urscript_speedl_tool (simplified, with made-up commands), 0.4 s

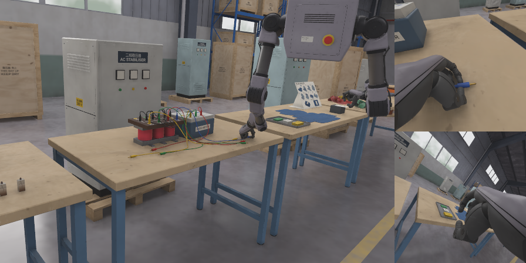R 929 268 1902, -21 80 57, -20 -60 77, 10, tips 15 29 108, 22 64 110, 5 43 75, -11 40 66, -27 38 59. L 380 554 2002, 36 87 33, 80 -11 -59, 2, tips 16 -33 108, 22 -56 110, 5 -44 75, -11 -40 66, -27 -37 59. Base. Camera 552, 2 26 97, 100 -7 0

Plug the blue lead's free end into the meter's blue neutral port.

right: speedl(in_tool([0.000, 0.000, 0.000, 0.00, 0.00, 0.00]), a=5)
right: rq_move(229)
right: set_thumb([0.000, 0.000, 0.000])
right: set_index([0.000, 0.000, 0.000])
right: set_middle([0.000, 0.000, 0.000])
right: set_ring([0.000, 0.000, 0.000])
right: set_little([0.000, 0.000, 0.000])
left: speedl(in_tool([0.000, 0.000, 0.000, 0.00, 0.00, 0.00]), a=5)
left: rq_move(255)
left: set_thumb([0.003, -0.021, -0.005])
left: set_index([0.000, 0.016, -0.006])
left: set_middle([0.000, 0.000, -0.014])
left: set_ring([0.000, 0.001, -0.013])
left: set_little([0.001, 0.000, -0.009])
set_base([0.000, 0.000, 0.000])
